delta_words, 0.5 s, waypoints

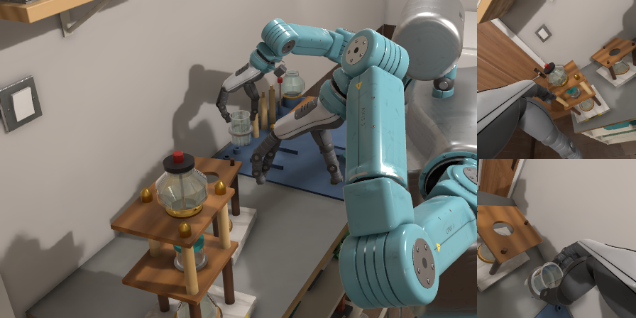R -33 627 1317, 0 100 0, -100 0 7, 43, tips 15 15 125, 24 75 126, 6 73 125. L 69 477 776, 0 100 0, 99 0 -16, 96, tips 15 12 123, 21 -106 124, 4 -106 125. Base. Camera 878, -3 50 87, 100 6 0

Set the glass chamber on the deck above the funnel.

R left 70 up 40 near 147 ccw 3 close 15t501516498i499491499m500493498 L right 0 B500500500
